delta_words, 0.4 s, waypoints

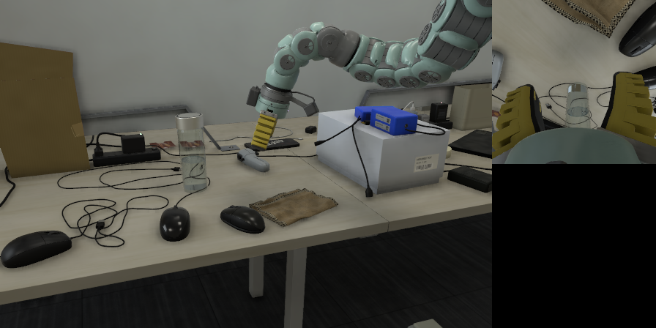R 38 292 953, -26 96 8, -19 3 -98, 70. Camera 437, 0 35 94, 100 0 0

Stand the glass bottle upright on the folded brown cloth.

R left 112 up 42 away 29 tipaway 3 cw 11 tipleft 15 open 17
